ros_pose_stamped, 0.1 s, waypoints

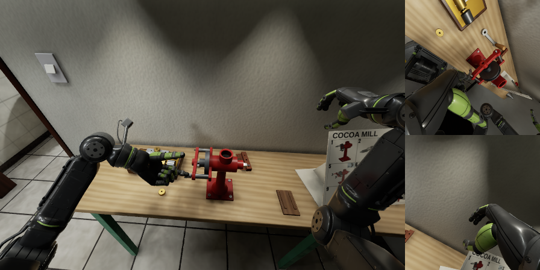R 531 -328 349, 47 0 -88, 88 0 47, 46, tips 15 16 124, 24 77 126, 6 77 125, -10 40 66, -21 39 60. L 404 85 237, 0 -100 1, -17 1 99, 72, tips 15 13 123, 18 -104 124, 6 -43 74, -10 -40 66, -22 -39 59. Base. Head 4 40. Camera 109 6 605, 77 6 -64, 7 -100 0
right_pose: {position: {x: 0.5311, y: -0.3285, z: 0.3487}, orientation: {x: 0.684, y: 0.687, z: 0.172, w: 0.172}}
right_gripper: {position: 0.0457}
right_thumb: {thumb_x: 0.0149, thumb_y: 0.0164, thumb_z: 0.1242}
right_index: {index_x: 0.0238, index_y: 0.0774, index_z: 0.1258}
right_middle: {middle_x: 0.0063, middle_y: 0.0768, middle_z: 0.1253}
right_ring: {ring_x: -0.0097, ring_y: 0.0401, ring_z: 0.0658}
right_little: {little_x: -0.0210, little_y: 0.0392, little_z: 0.0599}
left_pose: {position: {x: 0.4041, y: 0.0846, z: 0.2373}, orientation: {x: 0.699, y: -0.059, z: 0.062, w: 0.710}}
left_gripper: {position: 0.0716}
left_thumb: {thumb_x: 0.0150, thumb_y: 0.0126, thumb_z: 0.1229}
left_index: {index_x: 0.0176, index_y: -0.1045, index_z: 0.1241}
left_middle: {middle_x: 0.0063, middle_y: -0.0435, middle_z: 0.0741}
left_ring: {ring_x: -0.0098, ring_y: -0.0401, ring_z: 0.0660}
left_little: {little_x: -0.0216, little_y: -0.0394, little_z: 0.0595}
base: {forward: 0.0000, left: 0.0000, turn_left: 0.000}
head: {pan: 0.074, tilt: 0.690}

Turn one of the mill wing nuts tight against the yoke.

right_pose: {position: {x: 0.5306, y: -0.3282, z: 0.3490}, orientation: {x: 0.686, y: 0.686, z: 0.171, w: 0.175}}
right_thumb: {thumb_x: 0.0149, thumb_y: 0.0159, thumb_z: 0.1243}
right_index: {index_x: 0.0238, index_y: 0.0773, index_z: 0.1258}
right_middle: {middle_x: 0.0063, middle_y: 0.0771, middle_z: 0.1252}
right_ring: {ring_x: -0.0098, ring_y: 0.0410, ring_z: 0.0652}
right_little: {little_x: -0.0211, little_y: 0.0393, little_z: 0.0592}
left_pose: {position: {x: 0.3976, y: 0.0851, z: 0.2330}, orientation: {x: 0.700, y: -0.064, z: 0.060, w: 0.709}}
left_gripper: {position: 0.0698}
left_thumb: {thumb_x: 0.0151, thumb_y: 0.0126, thumb_z: 0.1229}
left_index: {index_x: 0.0138, index_y: -0.1041, index_z: 0.1239}
left_middle: {middle_x: 0.0063, middle_y: -0.0435, middle_z: 0.0733}
left_little: {little_x: -0.0214, little_y: -0.0394, little_z: 0.0596}
base: {forward: 0.0000, left: -0.0002, turn_left: 0.000}
